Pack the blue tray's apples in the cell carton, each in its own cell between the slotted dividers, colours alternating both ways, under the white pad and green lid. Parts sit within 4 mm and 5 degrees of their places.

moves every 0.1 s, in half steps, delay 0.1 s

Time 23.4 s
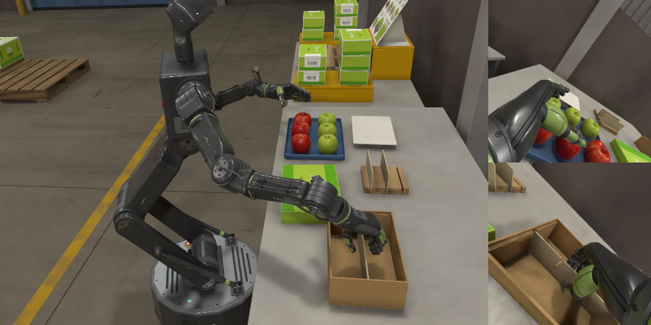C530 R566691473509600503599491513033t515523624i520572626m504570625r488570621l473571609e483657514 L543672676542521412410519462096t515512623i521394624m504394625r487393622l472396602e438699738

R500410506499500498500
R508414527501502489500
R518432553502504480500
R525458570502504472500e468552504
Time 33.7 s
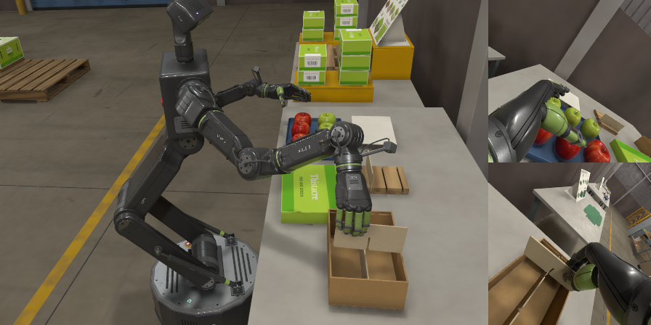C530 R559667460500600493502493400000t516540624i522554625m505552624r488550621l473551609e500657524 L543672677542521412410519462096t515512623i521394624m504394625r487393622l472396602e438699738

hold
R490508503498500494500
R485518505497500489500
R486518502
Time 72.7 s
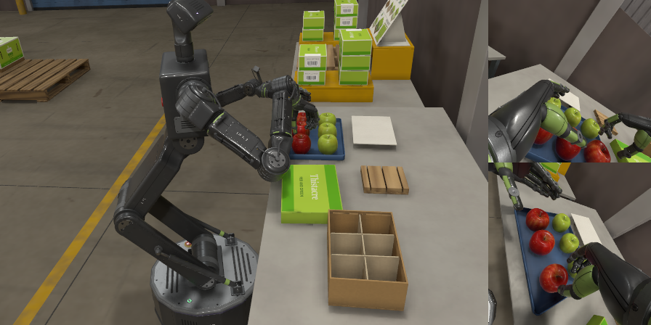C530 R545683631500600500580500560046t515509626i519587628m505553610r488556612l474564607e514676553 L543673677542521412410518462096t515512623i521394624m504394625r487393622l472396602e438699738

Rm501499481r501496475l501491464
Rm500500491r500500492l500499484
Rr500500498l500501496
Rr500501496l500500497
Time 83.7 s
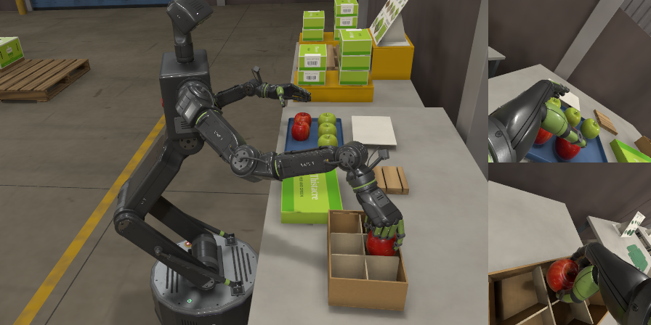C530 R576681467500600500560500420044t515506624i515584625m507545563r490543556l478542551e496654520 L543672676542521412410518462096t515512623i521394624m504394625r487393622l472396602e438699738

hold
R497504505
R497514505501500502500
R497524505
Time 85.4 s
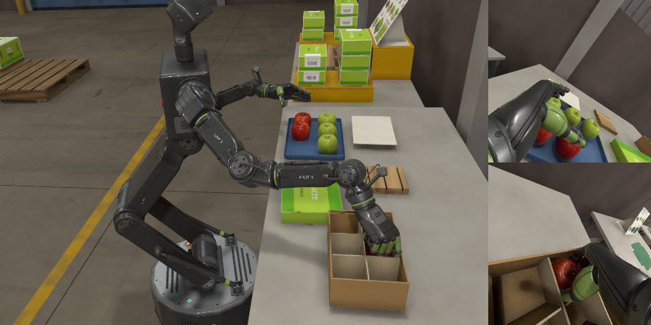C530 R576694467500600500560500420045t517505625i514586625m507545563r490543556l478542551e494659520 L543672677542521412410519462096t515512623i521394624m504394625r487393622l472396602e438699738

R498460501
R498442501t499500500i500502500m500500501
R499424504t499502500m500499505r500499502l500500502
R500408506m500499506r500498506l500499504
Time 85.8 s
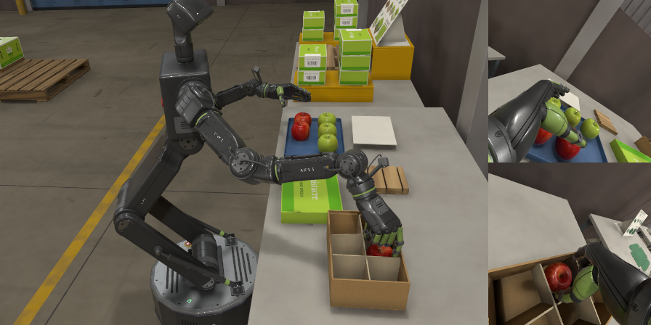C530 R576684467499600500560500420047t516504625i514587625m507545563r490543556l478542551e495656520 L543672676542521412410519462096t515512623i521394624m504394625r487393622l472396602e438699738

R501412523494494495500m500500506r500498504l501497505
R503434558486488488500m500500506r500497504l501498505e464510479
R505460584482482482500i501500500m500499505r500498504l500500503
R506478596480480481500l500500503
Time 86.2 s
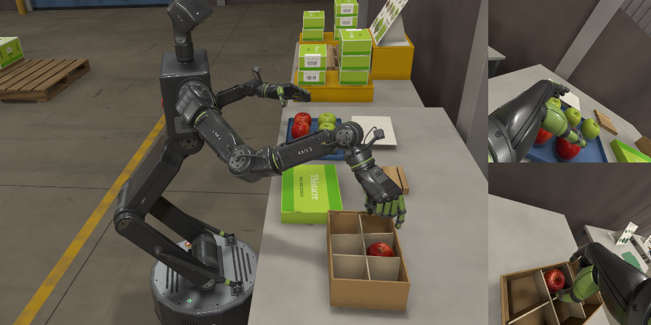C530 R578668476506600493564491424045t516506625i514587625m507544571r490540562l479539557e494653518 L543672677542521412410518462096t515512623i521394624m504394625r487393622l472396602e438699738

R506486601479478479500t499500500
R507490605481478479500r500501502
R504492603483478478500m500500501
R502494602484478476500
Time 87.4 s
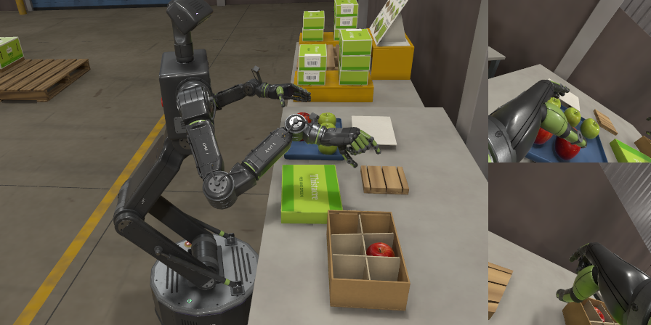C530 R581664542565573477568431475044t515506625i515587625m507543574r490540566l478539559e474674518 L543672677542521412410519462096t515512623i521394624m504394625r487393622l472396602e438699738

R488500606497474489500e508526520
R486498605498474492500e513526523
R484500605499474496500e520520525
R482498606501474502500e528514525
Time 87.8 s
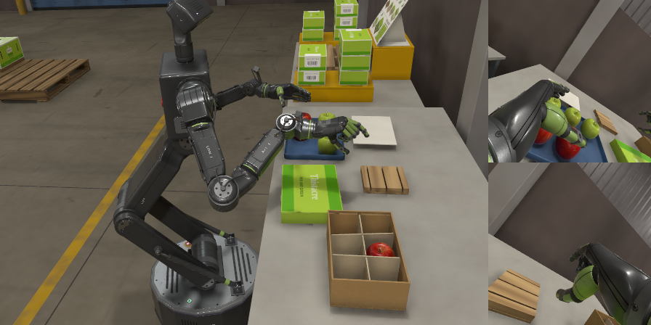C530 R578664566574566489566425491044t515506625i515587625m507543574r490540566l478539559e476681524 L543672677542521412410518462096t515512623i521394624m504394625r487393622l472396602e438699738

R480500604501474510500e539510526
R480502604500474515500e549506531
R479500603499474519500
R476500599499474525500
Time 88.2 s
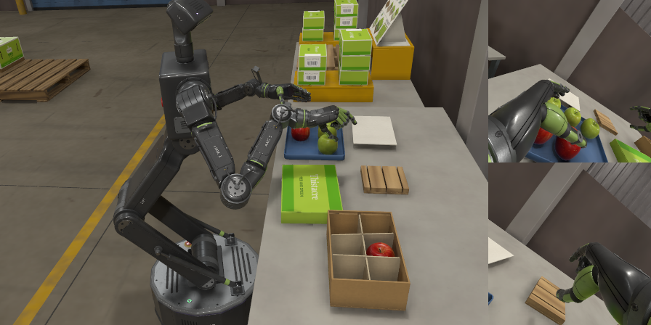C530 R573665590569572502572431504044t515506625i515587625m507543574r490540566l478539559e484684530 L543672677542521412410518462096t515512623i521394624m504394625r487393622l472396602e438699738

R473500598496476528500
R473502596494476529500
R472502592494476529500
R471502590494476529500
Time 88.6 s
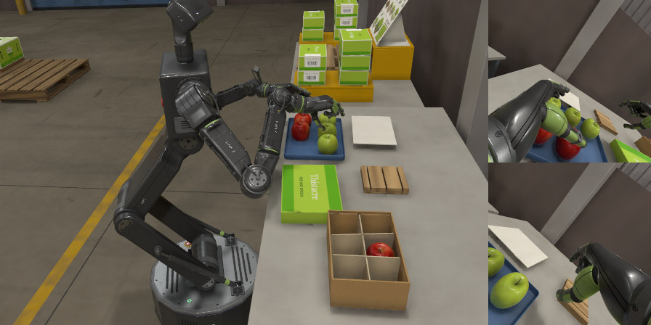C530 R567666611551585511583448520044t515506625i515587625m507543574r490540566l478539559e499684542 L543672677542521412410518461096t515512623i521394624m504394625r487393622l472396602e438699738

R469504591492476530500
R467504591490478528500
R463504593490478528500
R461506593490478528500
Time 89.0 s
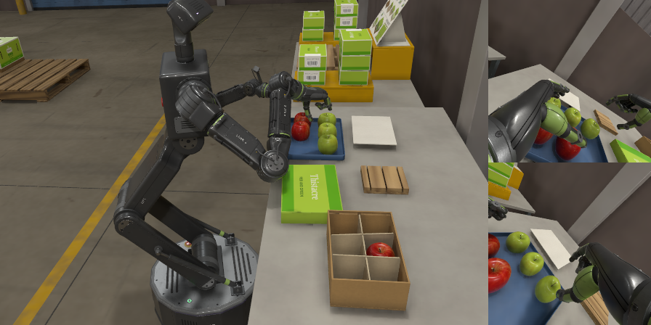C530 R560668632529595511587469537044t515506625i515587625m507543574r490540566l478539559e513680558 L543673677542521412410518461096t515512623i521394624m504394625r487393622l472396602e438699738

R461508591487476527500
R458508590485476526500e537460572
R460516583486480523500e535448548
R468532566491484517500e523460527
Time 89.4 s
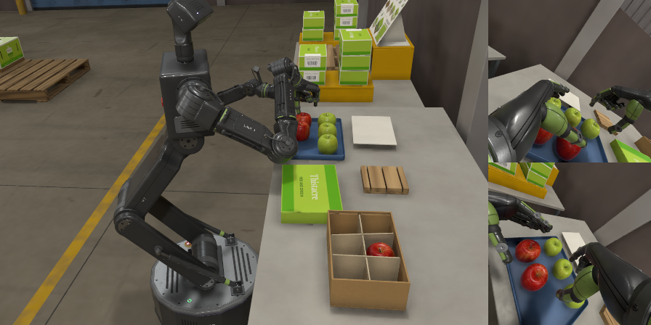C530 R550671652508600503583492555044t515506625i515587625m507543574r490540566l478539559e522674576 L543672677542521412410518461096t515512623i521394624m504394625r487393622l472396602e438699738

R477544542495488512500e511478503
R490546516e500498487
R498538501e493512485
R499526496
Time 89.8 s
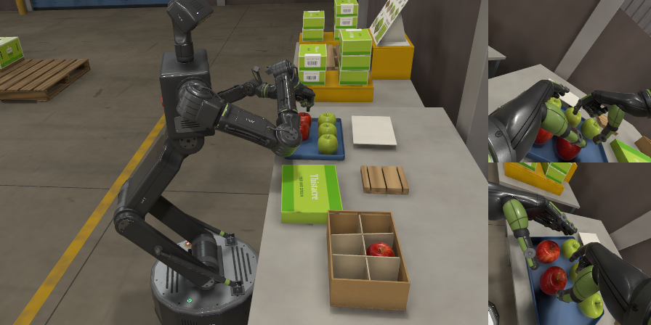C530 R547681660500600499580500560044t515506625i515587625m507543574r490540566l478539559e525668579 L543673677542521412410518462096t515512623i521394624m504394625r487393622l472396602e438699738

R499514498
hold
hold
hold
hold
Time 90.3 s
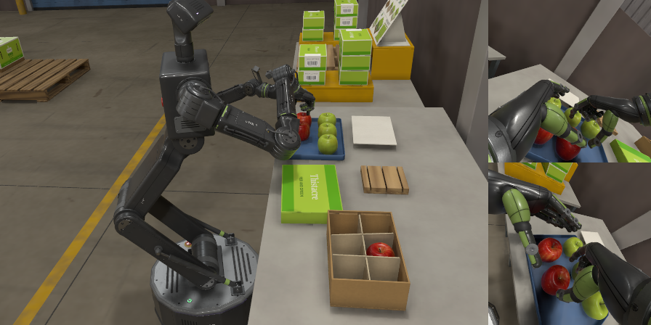C530 R547683660500600500580500560044t515506625i515587625m507543574r490540566l478539559e524671577 L543673677542521412410518461096t515512623i521394624m504394625r487393622l472396602e438699738

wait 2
R498498494
hold
R498500494
hold
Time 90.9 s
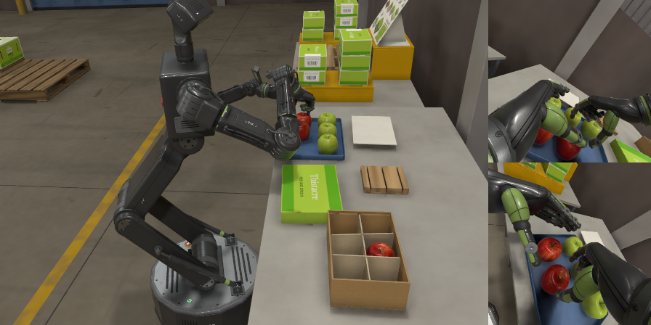C530 R547684659500600500580500560044t515506625i515587625m507543574r490540566l478539559e524671577 L543673677542521412410518462096t515512623i521394624m504394625r487393622l472396602e438699738

R499498498
hold
hold
R498500499
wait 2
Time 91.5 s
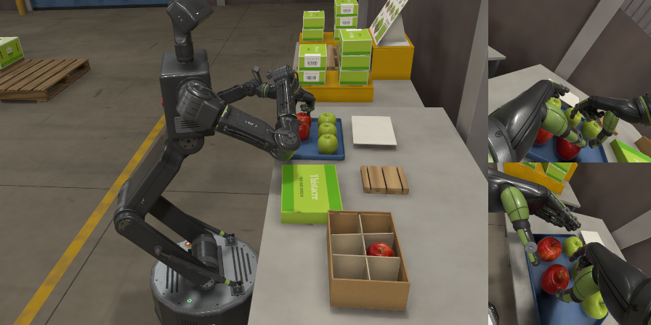C530 R547684659500600500580500560044t515506625i515587625m507543574r490540566l478539559e523671577 L543673677542521412410518462096t515512623i521394624m504394625r487393622l472396602e438699738

hold
Re496508507
Re486530521
Re474546533
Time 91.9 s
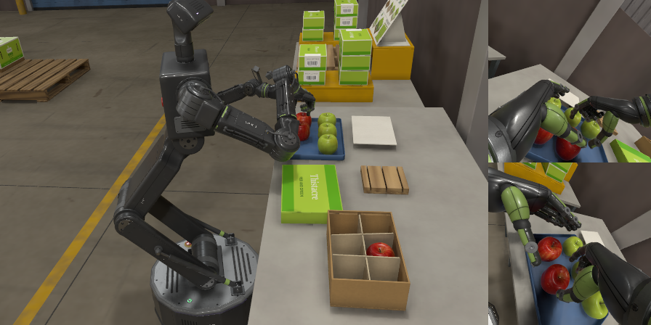C530 R547684659500600500580500560044t515506625i515587625m507543574r490540566l478539559e523672577 L543673677542521412410518462096t515512623i521394624m504394625r487393622l472396602e438699738

Re470548538
Re469544541
R499500496498500501500e478530530
hold
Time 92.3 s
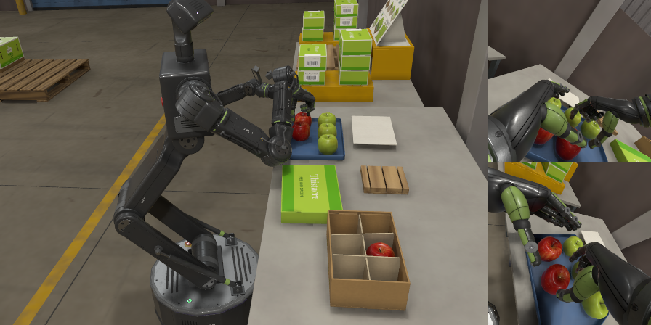C530 R547684659500600500580500560044t515506625i515587625m507543574r490540566l478539559e517682585 L543672677542521412410518461096t515512623i521394624m504394625r487393622l472396602e438699738

hold
hold
R498520499t500490500i500510500e499504484
R498542499502502499500e496506468
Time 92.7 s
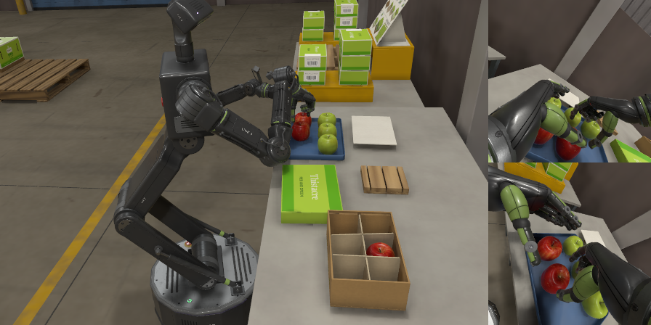C530 R547684659500600499580500560045t515506625i515588625m507543574r490540566l478539559e516683587 L543673677542521412410518462096t515512623i521394624m504394625r487393622l472396602e438699738

R499550496e497504461
R499544496e498500465
R499528496e498500480
hold
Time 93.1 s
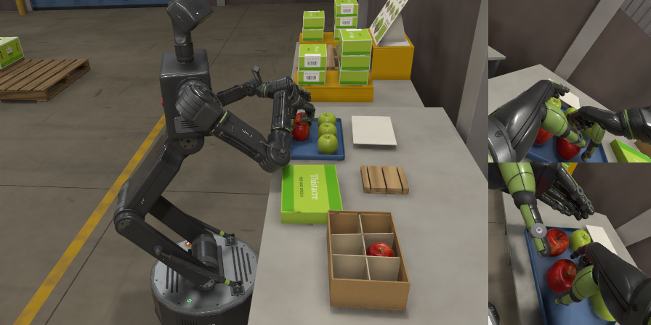C530 R547695659500600500580500560059t515496625i515597625m507543574r490540566l478539559e515684579 L543672677542521412410518461096t515512623i521394624m504394625r487393622l472396602e438699738

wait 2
Rt500504500i500495500
hold
Rt500504500i500496500
Rt500503500i500496500
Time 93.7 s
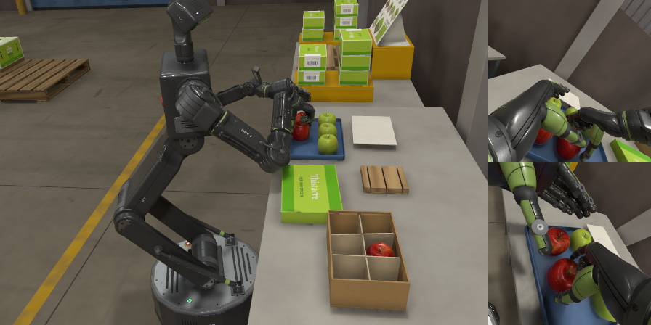C530 R547695659500600500580500560053t515500625i515592626m507543574r490540566l478539559e515684578 L543673677542521412410518462096t515512623i521394624m504394625r487393622l472396602e438699738

Rt500504500i500495500
hold
Rt500503500i499500500
Rt500503500i500501500
Rt500503500
Rt500504500
Rt500504500i500494500m500500499
Rt501511500i501487500m500500497r500500497l501500498
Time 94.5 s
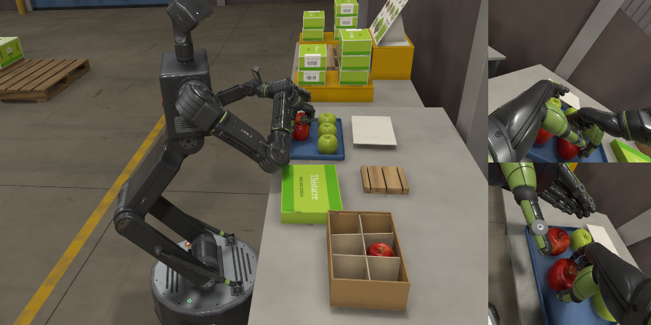C530 R547695659500600500580500560046t515505625i515590625m507543574r490540566l478539559e515684578 L543672677542521412410518462096t515512623i521394624m504394625r487393622l472396602e438699738

Rt501517500i501482500
Rm500500497r500500497l501500497
R498484499t501519499i501482499m500500497r500500497e511484497
R498458499m500500497l501500498e528462496
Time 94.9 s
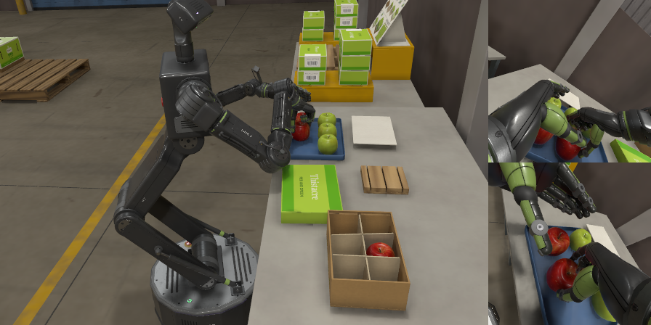C530 R547695659500600500580500560044t515507625i515587626m507543571r490540563l479539557e515684578 L543673677542521412410518462096t515512623i521394624m504394625r487393622l472396602e438699738

R499430498m500500497r500500497l500500498e541440496
R499406498m500500497r500500497l500500498e548422500
R499398482500502500500e545414489
R499408456500508500500m500500497r500501498l500501498e531426470
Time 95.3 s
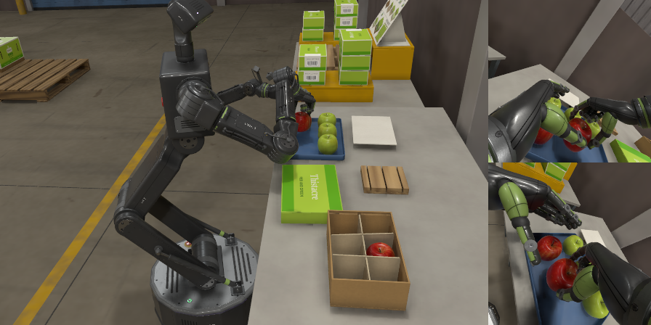C530 R547682659500600500580500560043t515507625i515587626m507543567r490540560l479539554e523671578 L543673677542521412410518462096t515512623i521394624m504394625r487393622l472396602e438699738

R501432429500514500500e515440441
R501464408500520500500e501452414
R502486395500522500500m500501498r499501499l500501499e486466400
R501494393500522500500e473486406
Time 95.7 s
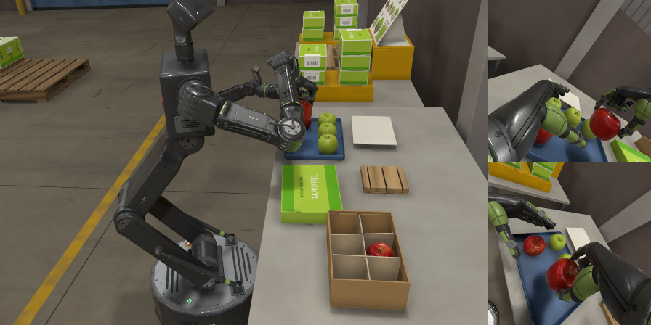C530 R548668645500600500586500551043t515507625i515587626m507543565r490541558l479540552e527657565 L543673677542521412410518462096t515512623i521394624m504394625r487393622l472396602e438699738

R503496393500522500500e464496415
R501498393498522501500m500501499r500501499l500501499e457498415
R501496393498522501500e452496416
R502496395500522500500e446492418
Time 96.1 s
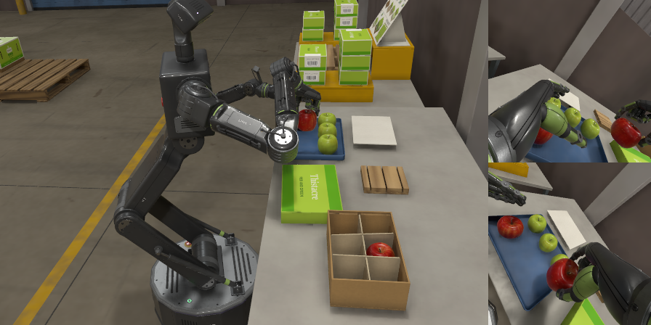C530 R548667621501600500594499535044t515507625i515587626m507545563r490541557l478541552e519656545 L543672677542521412410518462096t515512623i521394624m504394625r487393622l472396602e438699738

R503496394500522500500e438488419
R502496395498522501500
R502494395498522501500
R502496395500524500500
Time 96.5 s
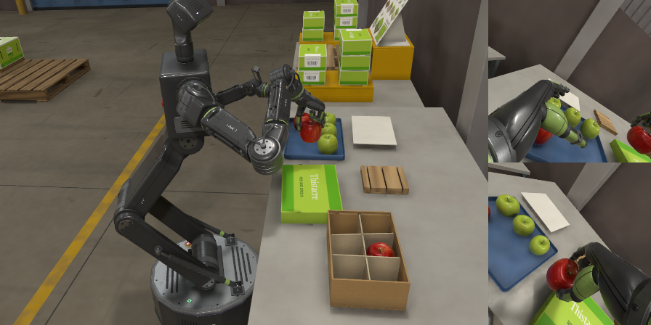C530 R549667597501600500598499519044t515507625i515587626m507545562r490542556l478542551e505653527 L543672677542521412410519462096t515512623i521394624m504394625r487393622l472396602e438699738

R502496395500524500500
R502496395498522501500
R502494395498522501500
R502494397500522500500
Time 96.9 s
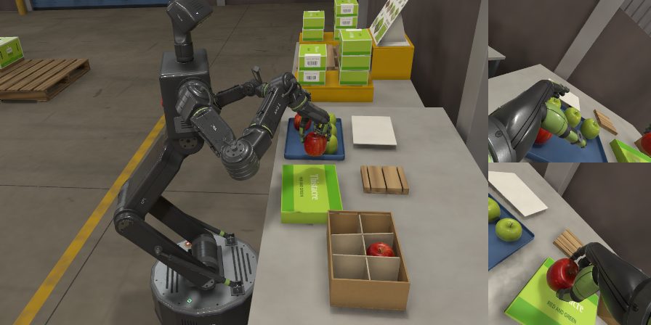C530 R550667574500600500600500501044t515507625i515587626m507545562r490542556l478542551e487647513 L543672677542521412410518462096t515512623i521394624m504394625r487393622l472396602e438699738

R502496397500522500500
R502494397499522498500
R502494397499522498500
R502496397498524501500
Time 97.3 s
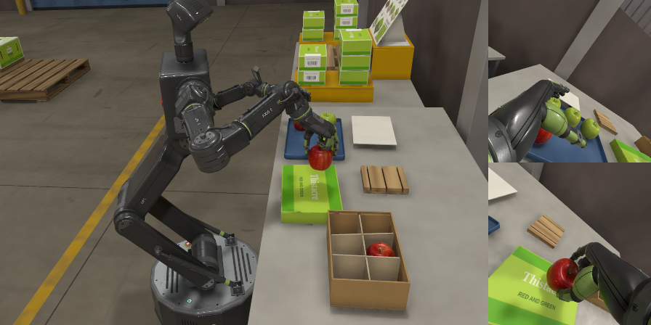C530 R550666550500600500599500484044t515507625i515587626m507545562r490542556l478542551e469634506 L543672676542521412410519462096t515512623i521394624m504394625r487393622l472396602e438699738

R503496399498524501500t500518499r500501499
R505494398499522498500
R502494397500522500500
R502494397500522500500
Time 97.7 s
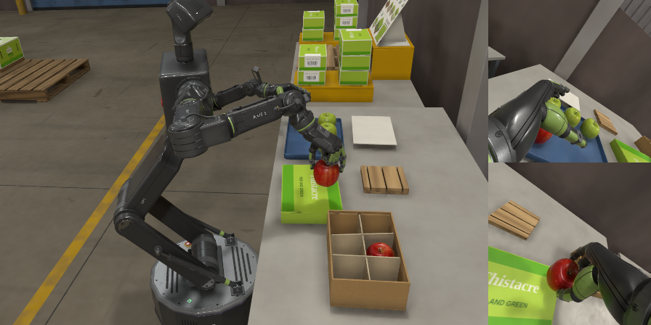C530 R551666527500600500594500467044t515507625i515587626m507545562r490543556l478542551e458624505 L543672676542521412410519462096t515512623i521394624m504394625r487393622l472396602e438699738

R503496399499522498500
R503496399498522501500
R503494399498522501500e504510499
R503496399498524501500
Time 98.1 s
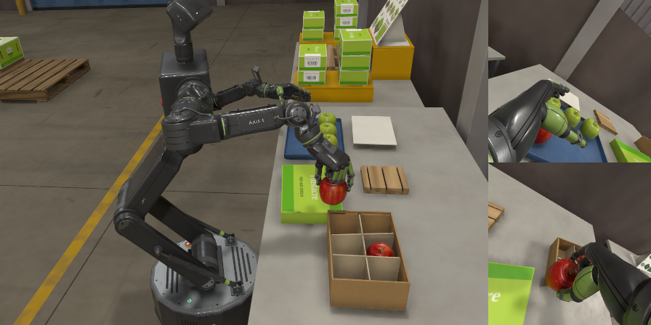C530 R552666503500600500588500452044t514507625i515587626m507545562r490543556l478542551e455621505 L543672676542521412410519462096t515512623i521394624m504394625r487393622l472396602e438699738

R502496397500524500500
R504494396499522498500
R505494398498522499500
R503496399498522501500
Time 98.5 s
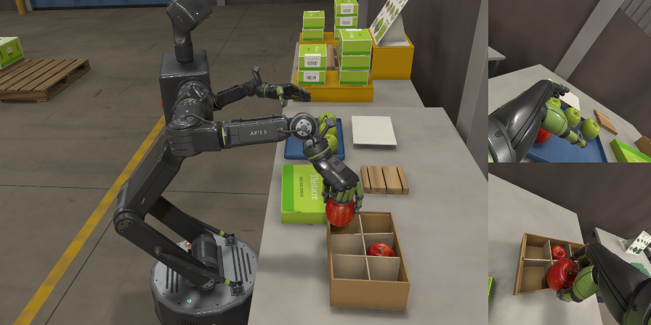C530 R553665479500600501578500437044t514507625i515587626m507545562r490543556l478542551e458625505 L543672676542521412410519462096t515512623i521394624m504394625r487393622l472396602e438699738

R502496397498522501500
R504496396498524499500
R503506420498520501500
R501522456498510501500
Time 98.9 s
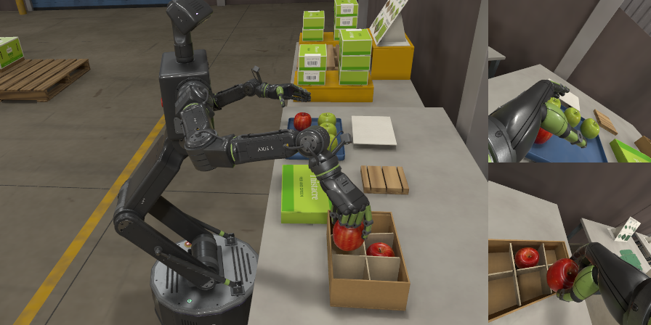C530 R553665455501600500566500425044t514507625i515587626m507545562r490543556l478542551e471636506 L543672676542521412410519462096t515512623i521394624m504394625r487393622l472396602e438699738

R501522483498504501500
R499514496
R501506502
R501502502
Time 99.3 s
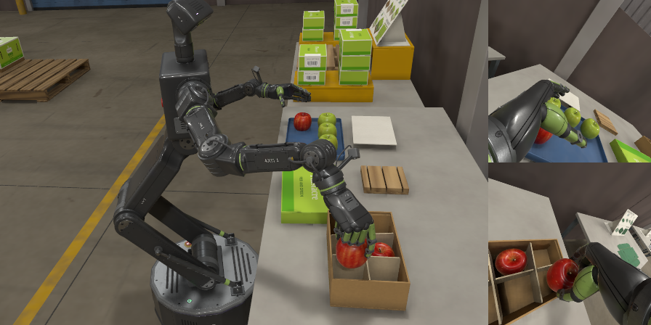C530 R554670449500600500562500421044t514507625i515587626m507545562r490543556l478542551e476640508 L543672676542521412410519462096t515512623i521394624m504394625r487393622l472396602e438699738

hold
hold
hold
hold
R497496505
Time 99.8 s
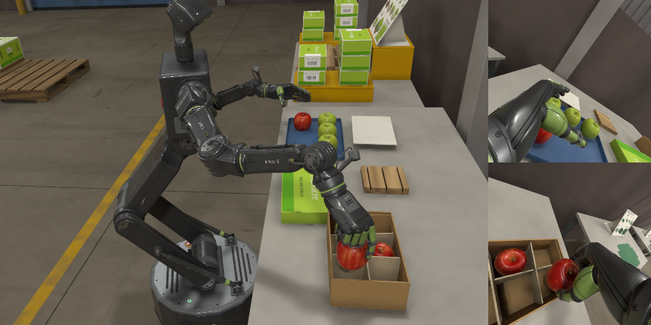C530 R554670449500600500562500421044t514507625i515587626m507545562r490543556l478542551e476640508 L543672676542521412410519462096t515512623i521394624m504394625r487393622l472396602e438699738

R498494507t502518499
R498494507
hold
hold
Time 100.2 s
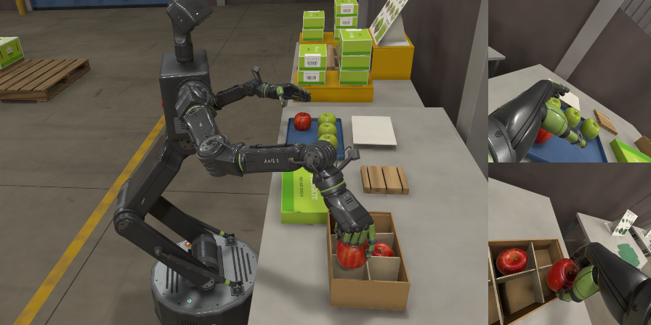C530 R554670450500600500562500421044t515507625i515587626m507545562r490543556l478542551e475640508 L543672676542521412410519462096t515512623i521394624m504394625r487393622l472396602e438699738

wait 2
Re503508503
Re509514503
Re511524507
R497498503e512526507
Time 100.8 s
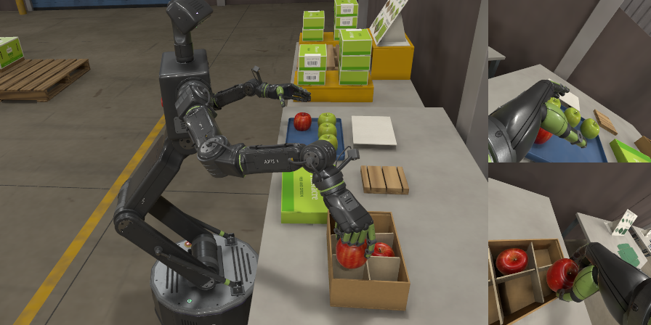C530 R554670449500600500562500421044t515507625i515587626m507545562r490543556l478542551e476641508 L543672676542521412410519462096t515512623i521394624m504394625r487393622l472396602e438699738

Re513526509
Re516524510
R499498502e521526513
Re527524513
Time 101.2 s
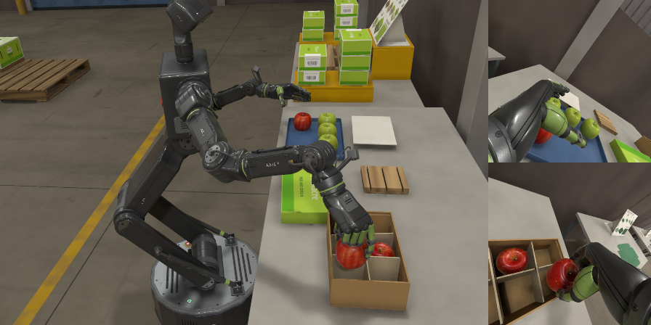C530 R554670449500600499562500421044t515507625i515587626m507545562r490543556l478542551e479647509 L543672676542521412410519462096t515512623i521394624m504394625r487393622l472396602e438699738

R499498502500500500500e523522514
Re513512509
hold
hold
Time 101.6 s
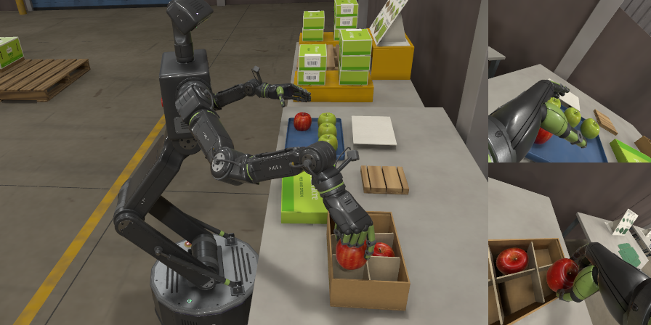C530 R554671449500600500562500421044t515507625i515587626m507545562r490543556l478542551e483651512 L543672676542521412410519462096t515512623i521394624m504394625r487393622l472396602e438699738

hold
R496510499
R493528498502502499500
R494540500
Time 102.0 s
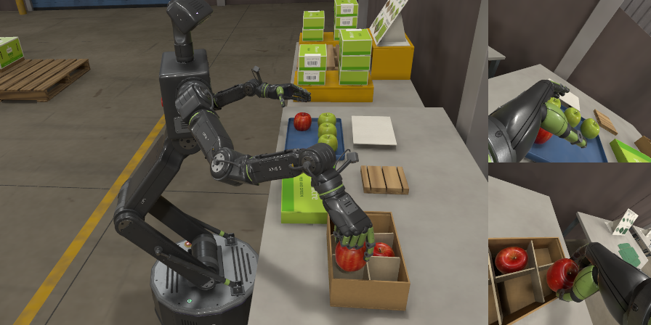C530 R553673449500600500562500421044t515507625i515587626m507545562r490543556l478542551e483652512 L543672677542521412410518462096t515512623i521394624m504394625r487393622l472396602e437699738

R496542501
R497544503
R499544502
R499544502
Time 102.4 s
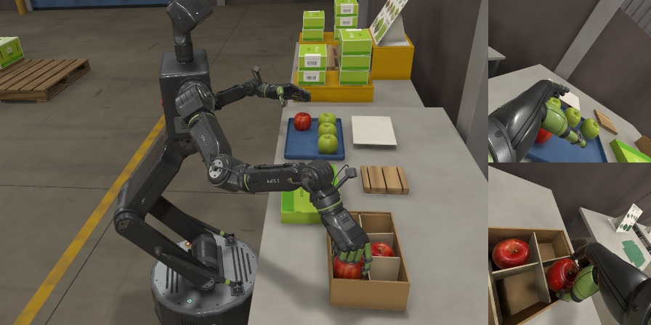C530 R553683449500600501561500421044t515507625i515587626m507545562r490543556l478542551e481657512 L543672676542521412410519462096t515512623i521394624m504394625r487393622l472396602e437699738

R497542503
R497534503
R496522501
R498508501
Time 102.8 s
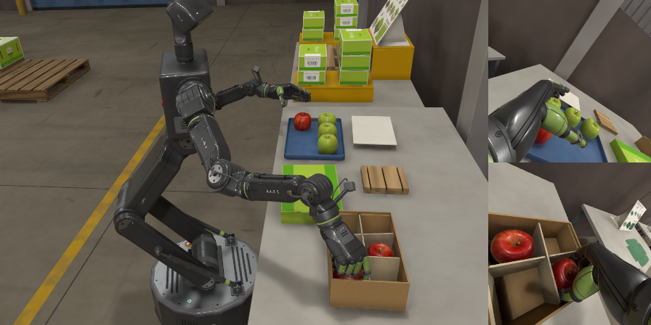C530 R553692449500600501561500421044t516507625i515587626m507545562r490543556l478542551e479661514 L543672676542521412410519462096t515512623i521394624m504394625r487393622l472396602e437699738

hold
hold
R499498502t500509500i501491500 L504486541500490500500
R499496502t500501500i500500501 L508474581500480500500
